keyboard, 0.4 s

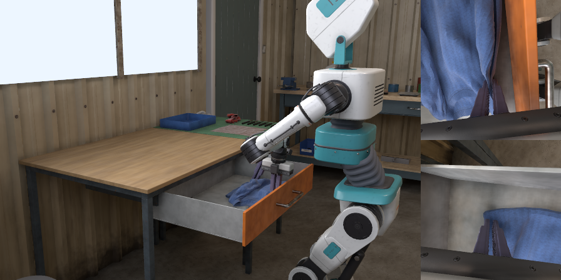R 228 643 1996, -35 91 22, 78 41 -48, 8. L 282 641 1725, -6 100 4, 85 7 -53, 8. Base. Camera 1303, 0 22 98, 100 0 0

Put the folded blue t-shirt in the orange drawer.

R> a1 f4 w1 L> x4
